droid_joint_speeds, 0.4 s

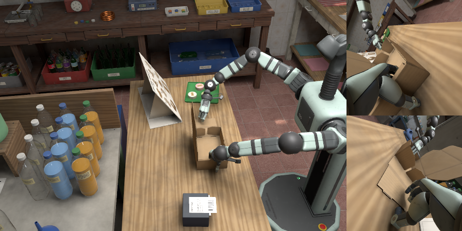R joints 119 40 19 79 -17 -36 -93, 590 -248 827, 25 11 -96, 28 94 18, 26, tips 14 13 90, 13 66 91, 5 37 62, -8 34 55. L joints 115 19 35 71 6 -45 -100, 584 100 836, 12 3 -99, 4 100 3, 60, tips 12 -1 105, 17 -71 104, 3 -76 105, -11 -70 102. Torso joints 618. Base. Camera 831 1120 2069, -4 -75 -65, -99 9 -5

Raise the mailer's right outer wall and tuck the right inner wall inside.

[-0.02, 0.00, 0.00, -0.01, -0.01, 0.01, -0.01, 0.68, 0.000, 0.000, 0.000, 0.000, 0.000, 0.000, 0.000, 0.000, 0.000, 0.000, 0.000, 0.000, 0.00, 0.00, 0.00, 0.00, 0.00, 0.00, 0.00, 0.26, 0.000, 0.000, 0.000, 0.000, 0.000, 0.000, 0.000, 0.000, 0.000, 0.000, 0.000, 0.000, 0.000, 0.000, 0.000, 0.000]
